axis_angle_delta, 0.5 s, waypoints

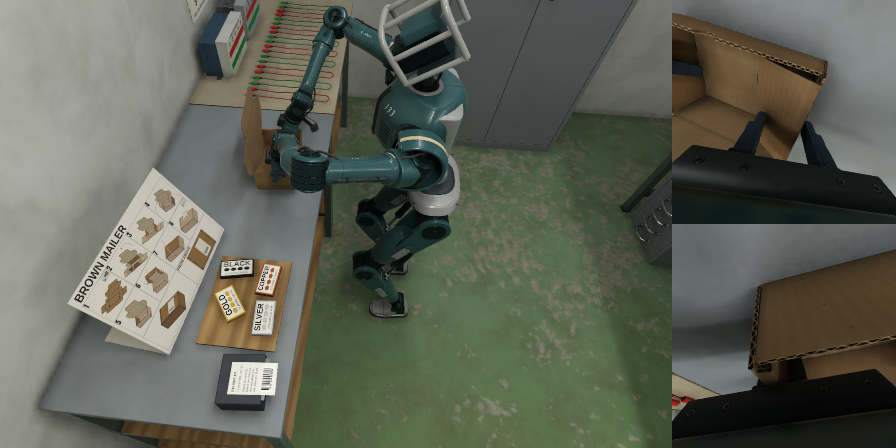R 503 -130 881, 44 4 -90, -9 100 0, 9. L 482 73 930, 28 -24 -93, -8 96 -27, 50. Base. Camera 186 1009 1965, 5 -58 -81, -100 -10 0

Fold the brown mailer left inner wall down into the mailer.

right position: 0.1 -0.1 -0.6; rotation: -0.01 -0.93 -0.37 1.1; gripper: 0.9
left position: 0.5 -0.4 -2.8; rotation: 0.85 -0.51 0.11 17.9; gripper: 5.0
base: 0.0 0.0 0.0
